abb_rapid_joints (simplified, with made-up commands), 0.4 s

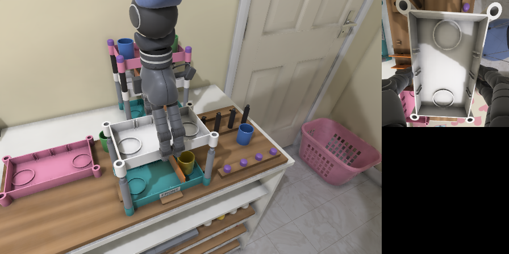R joints 129 30 -126 115 -63 24 11, 697 -150 204, 0 -1 -100, -93 37 0, 120, tips 0 -72 177, 15 70 178, -15 70 178. Torso joints 601. Base. Camera 383 115 577, 48 -58 -66, -74 -67 6
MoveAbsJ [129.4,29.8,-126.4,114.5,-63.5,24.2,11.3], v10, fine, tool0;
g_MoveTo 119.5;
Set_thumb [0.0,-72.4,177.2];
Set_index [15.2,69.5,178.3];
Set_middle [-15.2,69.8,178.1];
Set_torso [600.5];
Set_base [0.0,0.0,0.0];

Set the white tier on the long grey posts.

MoveAbsJ [129.0,29.8,-126.5,114.6,-63.4,23.7,11.4], v20, fine, tool0;
g_MoveTo 104.7;
Set_thumb [0.0,-39.1,177.2];
Set_index [15.2,42.7,178.5];
Set_middle [-15.2,42.9,179.1];
